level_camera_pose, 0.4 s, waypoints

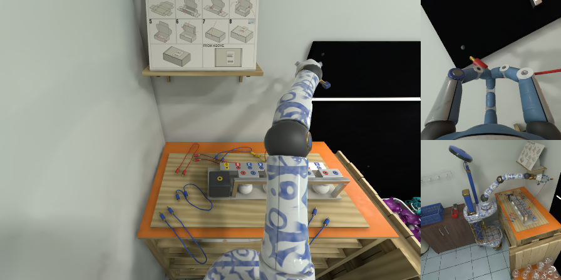R 435 246 787, 43 19 88, -79 56 26, 0, tips 0 -5 134, 7 3 136, -7 3 135. Base. Head 0 40. Camera 1602, 0 64 76, 100 0 0
R609561447543519588421556526000t500500500i500500500m500500500 B500500500 E500500

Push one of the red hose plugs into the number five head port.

R609560447542517589422557526000t500509493i486493489m514493489
